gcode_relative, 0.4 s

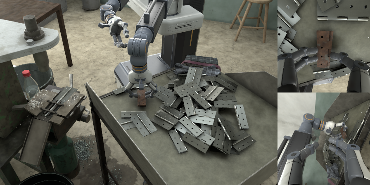R 431 480 183, -1 99 -11, 32 -10 -94, 26, tips 0 -22 145, 12 21 146, -12 21 147. L 441 683 17, -7 1 -100, 91 -40 -6, 28, tips 0 24 130, 12 -21 130, -12 -21 130. Camera 778 1414 731, -31 -70 -65, -91 40 0

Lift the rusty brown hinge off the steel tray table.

T1 G91 G1 X0.1 Y-0.1 Z0.0 A-0.4 B-25.7 C3.0 S25.8
T2 G91 G1 X-0.3 Y-2.2 Z52.4 A-0.7 B-2.5 C-12.8 S13.4
T2 M100 (thumb) 0.0 0.9 0.1
T2 M100 (index) 0.0 -0.9 0.5
